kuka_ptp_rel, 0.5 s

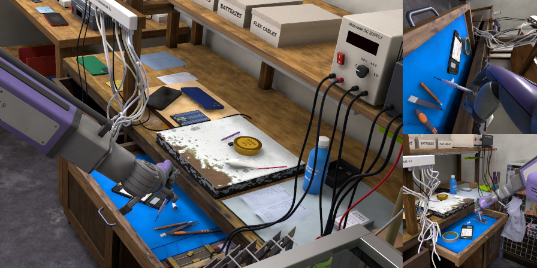R joints -15 56 63 73 -54 -168, 532 290 87, 58 42 -70, -54 84 5, 0, tips 18 38 104, 19 55 103, 7 33 71, -7 29 64, -17 31 57. Torso joints 698. Camera 773 -900 934, -14 87 -48, 97 21 10

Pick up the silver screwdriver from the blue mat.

PTP_REL {A1 0.01, A2 -0.65, A3 3.8, A4 0.56, A5 0.24, A6 -0.78}
SET_thumb({thumb_x 0.0, thumb_y 1.7, thumb_z -0.8})
SET_middle({middle_x 0.1, middle_y 0.4, middle_z -1.5})
